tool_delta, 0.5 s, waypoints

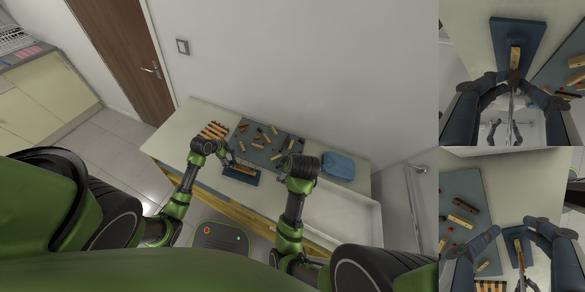R 295 645 261, 0 100 0, -46 0 -89, 34, tips 0 -26 146, 12 25 147, -12 25 147. L 71 697 350, 53 82 -22, 37 1 93, 11, tips 0 16 146, 12 -13 146, -12 -13 147. Base. Camera 801, 0 84 54, 100 0 0

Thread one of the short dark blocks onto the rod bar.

R501499500500500500499t500500500i500500500m500500500 L500501503500499500489t500494498i500503499m500504499 B500500500
